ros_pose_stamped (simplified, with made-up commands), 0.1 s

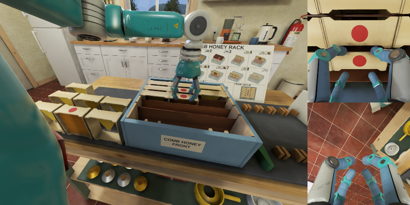R 316 -424 213, 2 -2 -100, 92 38 1, 22, tips 0 -18 123, 18 0 123, 0 18 123, -18 0 123. L 482 255 139, -1 -1 -100, 98 -20 -1, 61, tips 0 37 123, 37 0 123, 0 -37 123, -37 0 123. Base. Head 46 34. Camera 138 63 359, 58 59 -56, 72 -70 0
right_pose: {position: {x: 0.3165, y: -0.4241, z: 0.2126}, orientation: {x: 0.556, y: 0.831, z: -0.003, w: 0.013}}
right_gripper: {position: 0.0222}
right_thumb: {thumb_x: 0.0000, thumb_y: -0.0177, thumb_z: 0.1232}
right_index: {index_x: 0.0180, index_y: 0.0000, index_z: 0.1229}
right_middle: {middle_x: 0.0000, middle_y: 0.0179, middle_z: 0.1232}
right_ring: {ring_x: -0.0180, ring_y: 0.0000, ring_z: 0.1235}
left_pose: {position: {x: 0.4822, y: 0.2551, z: 0.1394}, orientation: {x: -0.774, y: -0.634, z: 0.007, w: 0.002}}
left_gripper: {position: 0.0606}
left_thumb: {thumb_x: 0.0000, thumb_y: 0.0373, thumb_z: 0.1232}
left_index: {index_x: 0.0369, index_y: 0.0000, index_z: 0.1230}
left_middle: {middle_x: 0.0000, middle_y: -0.0367, middle_z: 0.1230}
left_ring: {ring_x: -0.0365, ring_y: 0.0000, ring_z: 0.1227}
base: {forward: 0.0000, left: 0.0000, turn_left: 0.000}
head: {pan: 0.799, tilt: 0.599}

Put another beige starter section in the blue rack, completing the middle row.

right_pose: {position: {x: 0.3163, y: -0.4242, z: 0.2127}, orientation: {x: 0.556, y: 0.831, z: -0.004, w: 0.013}}
right_gripper: {position: 0.0221}
right_thumb: {thumb_x: 0.0000, thumb_y: -0.0185, thumb_z: 0.1228}
right_index: {index_x: 0.0186, index_y: 0.0000, index_z: 0.1228}
right_middle: {middle_x: 0.0000, middle_y: 0.0178, middle_z: 0.1233}
left_pose: {position: {x: 0.4716, y: 0.2648, z: 0.1640}, orientation: {x: -0.774, y: -0.634, z: 0.006, w: 0.002}}
left_gripper: {position: 0.0683}
left_thumb: {thumb_x: 0.0000, thumb_y: 0.0408, thumb_z: 0.1232}
left_index: {index_x: 0.0405, index_y: 0.0000, index_z: 0.1230}
left_middle: {middle_x: 0.0000, middle_y: -0.0411, middle_z: 0.1230}
left_ring: {ring_x: -0.0401, ring_y: 0.0000, ring_z: 0.1227}
head: {pan: 0.797, tilt: 0.599}
